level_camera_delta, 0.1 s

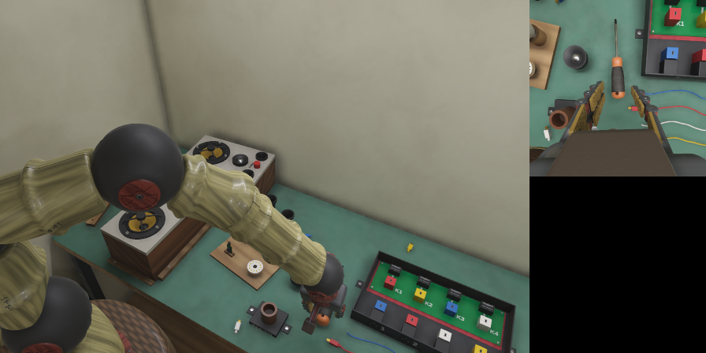R 146 886 535, 14 94 32, 91 0 -41, 56. Base. Camera 954, 0 65 76, 100 0 0

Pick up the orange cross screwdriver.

R502521506500501500494
